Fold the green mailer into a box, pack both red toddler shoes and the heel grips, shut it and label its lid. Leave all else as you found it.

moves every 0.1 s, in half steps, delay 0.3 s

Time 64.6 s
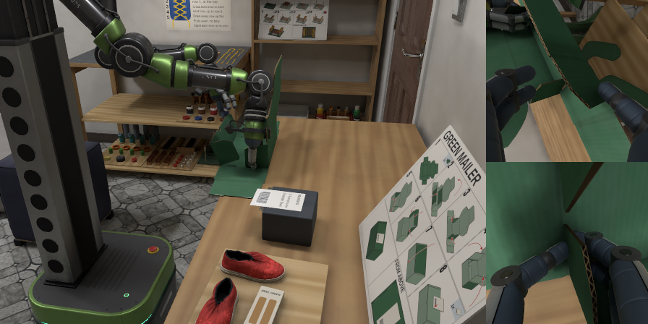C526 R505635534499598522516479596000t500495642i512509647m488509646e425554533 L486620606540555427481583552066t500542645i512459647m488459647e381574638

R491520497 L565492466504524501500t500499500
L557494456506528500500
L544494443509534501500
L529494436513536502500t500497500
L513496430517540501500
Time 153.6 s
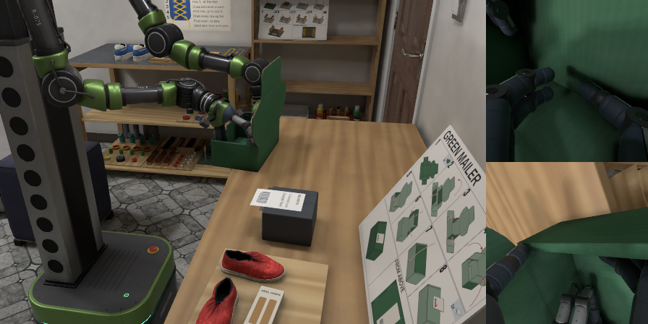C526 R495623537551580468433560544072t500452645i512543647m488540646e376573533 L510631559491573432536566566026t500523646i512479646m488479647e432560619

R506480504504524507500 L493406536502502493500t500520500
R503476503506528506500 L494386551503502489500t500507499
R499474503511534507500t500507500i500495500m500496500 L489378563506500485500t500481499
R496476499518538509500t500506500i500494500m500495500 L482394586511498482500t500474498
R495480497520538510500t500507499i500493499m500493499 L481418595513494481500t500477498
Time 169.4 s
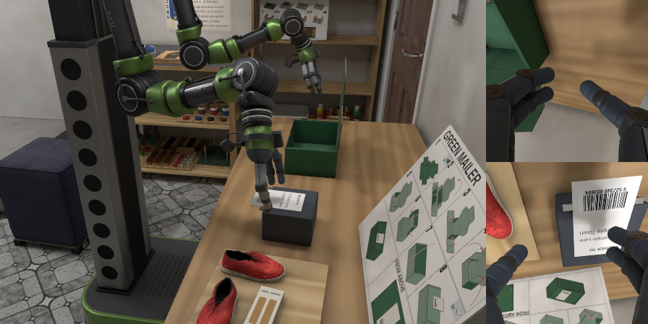C526 R511608443521598499524495597084t500449646i512550647m488550647e435572509 L561600610527585455544531584027t500523646i512479646m488479647e456572627

R471550413
R479552435
R486544456
R492528475
hold
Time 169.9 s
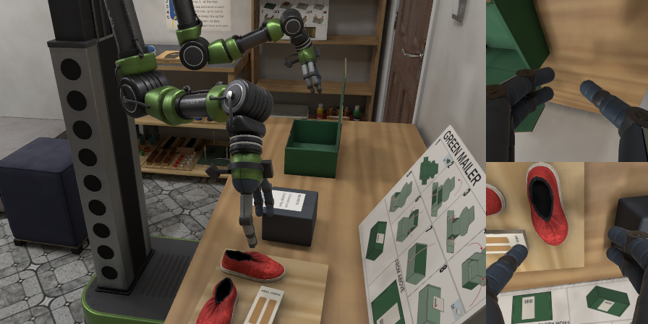C526 R504616422517599496526499596084t500449646i512550647m488550647e438570502 L561600610527585455544531584027t500523646i512479646m488479647e456572627

hold
hold
hold
hold
hold
R499498503
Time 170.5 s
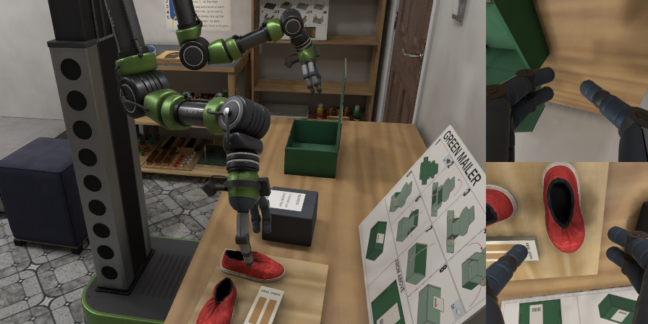C526 R503619419517598495527500596084t500449646i512550647m488550647e438570501 L561600610527585455544531584027t500523646i512479646m488479647e456572627

R497498505
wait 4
R498508501t500505500i500495500m500495500
R496520501
R496536501t500505500m500495500
R494550502t500505500i500495500m500495500
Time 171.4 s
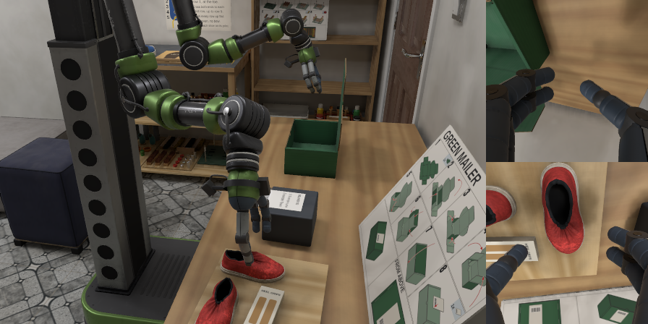C526 R503619420517598495527500596083t500449646i512549647m488549647e438570501 L561600610527585455544531584027t500523646i512479646m488479647e456572627

R496554501t500505500i500495500m500495500
R496552501500500500500t500505500i500495500m500495500
R496540501t500505500i500495500m500495500
R498528501t500505500i500495500m500495500
Rt500505500i500495500m500495500
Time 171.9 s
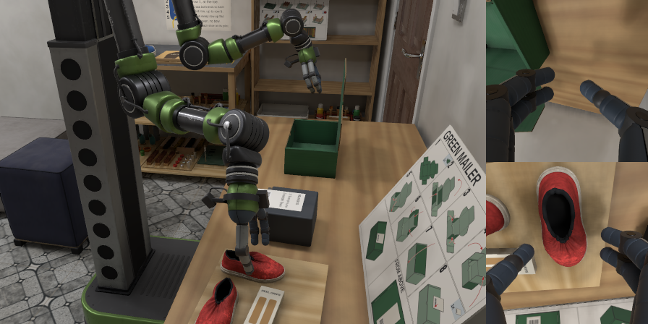C526 R502628420517599496527500596067t500457646i512542647m488542647e438570501 L561600610527585455544531584027t500523646i512479646m488479647e456572627

Rt500505500i500495500m500495500
Rt500505500i500495500m500495500
Rt500505500i500495500m500495500
Rt500499500i500495500m500495500
Ri500495500m500499500
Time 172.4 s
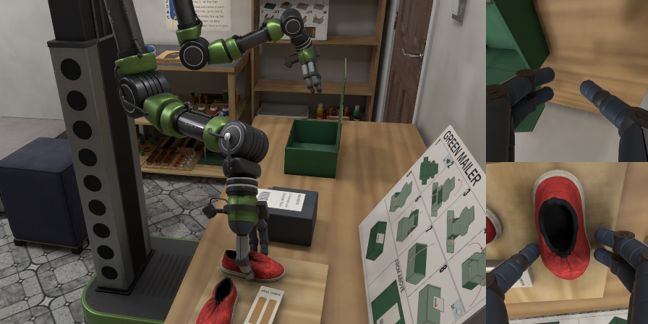C526 R502631420517599495527500596053t500465646i512534647m488534647e438570501 L561600610527585455544531584027t500523646i512479646m488479647e456572627

Rt500498500i500495500
Ri500495500m500501500
Ri500495500
Ri500494500
Rt500504499i500497499m500497499
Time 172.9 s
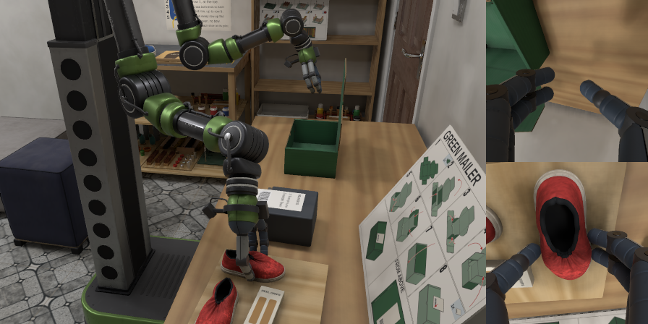C526 R502631420517599495527500596050t500463646i512528647m488533647e438570501 L561600610527585455544531584027t500523646i512479646m488479647e456572627

Rt500507499i500496499m500495499
Rt500508498m500494499
Rt500508499i500495499
Rt500508499i500493498m500494499
Rt500509499i500492498m500493499
Rt500510499m500492499
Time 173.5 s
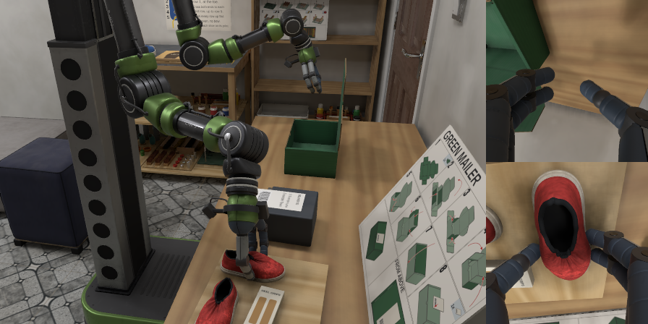C526 R502631420517599495527500596047t500465645i512527647m488532646e438570501 L561600610527585455544531584027t500523646i512479646m488479647e456572627

R499490503t500511498i500491498m500491499
R499476503
R499448504t500512497i500490497m500490498
R501422508
R504398526t500514498i500488497m500488498
R509390546500498500500
R518402574501492502500t500515497i500487496m500487497
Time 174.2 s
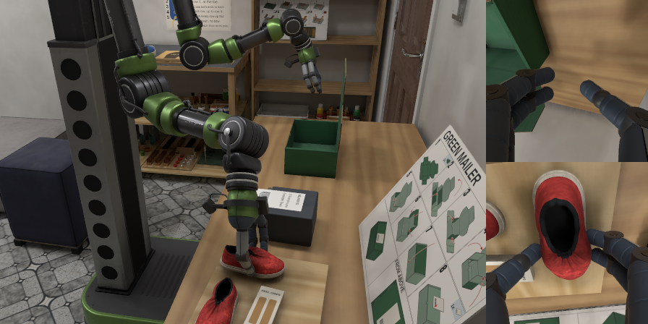C526 R502626420517598495527500596046t500466645i512526647m488531647e437570502 L561600610527585455544531584027t500523646i512479646m488479647e456572627

R530424598501486502500
R539452620503480501500
R548472632502474499500
R549486637502472499500
R551492641502470499500
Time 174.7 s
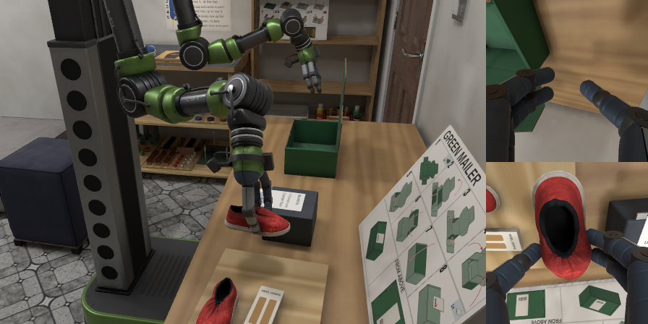C526 R507609433516599496521500598045t500466645i512526646m488531647e436572507 L561600610527585455544531584027t500523646i512479646m488479647e456572627

R551494641502470499500
R553494641502468499500
R553494641502468499500
R553494641502468499500
R553492641502468499500
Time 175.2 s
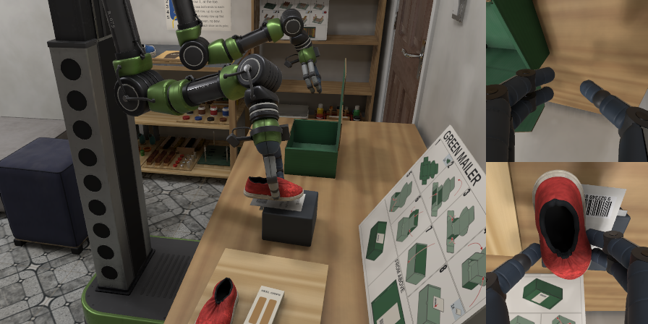C526 R517607459517599499503500600045t500466645i512526646m488531647e432573514 L561600610527585455544531584027t500523646i512479646m488479647e456572627

R553494641502468499500
R551494641502470499500
R553494641502470499500
R551494641502474499500
R549496642502480499500
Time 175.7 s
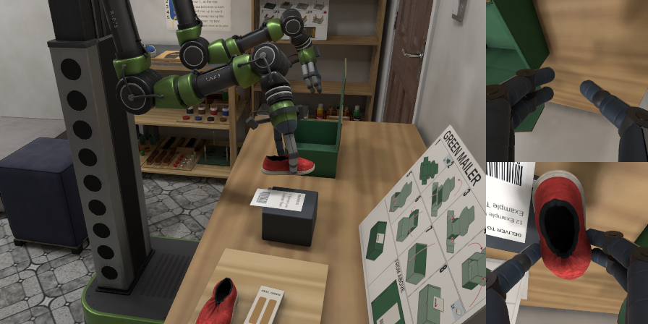C526 R527606486516599503482500598045t500466645i512526646m488531647e432573518 L561600610527585455544531584027t500523646i512479646m488479647e456572627

R545498643502486499500
R543498644
R544498646
R544500646
R541500644
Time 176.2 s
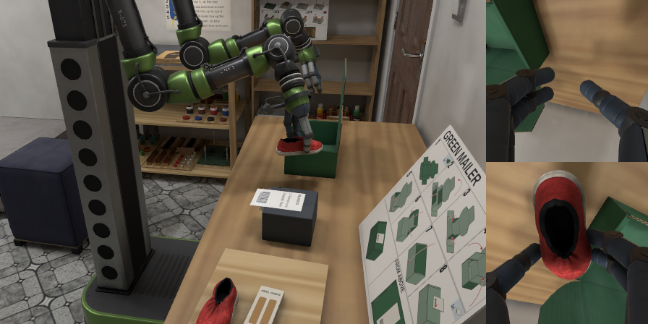C526 R537606516516599505469500595045t500466645i512526646m488531647e439572521 L561600610527585455544531584027t500523646i512479646m488479647e456572627

R541500644
R541498644
R541500642
R539504632
R534510617
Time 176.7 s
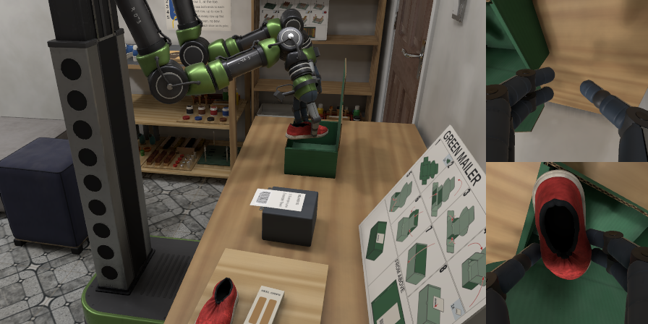C526 R545606540516599506469500595045t500466645i512526646m488531647e450569529 L561600610527585455544531584027t500523646i512479646m488479647e456572627

R528514590
R521514563
R511510534
R503506516
hold
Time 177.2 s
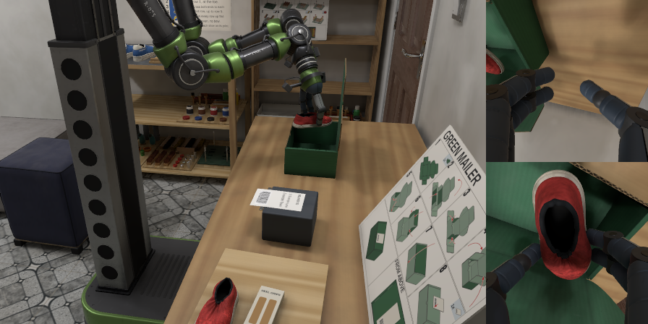C526 R552608562516599506469500595045t500466645i512526646m488531647e460563539 L561600611527585455544531584027t500523646i512479646m488479647e456573627

Rt500516497m500486497
hold
hold
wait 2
R499498496
R498498494
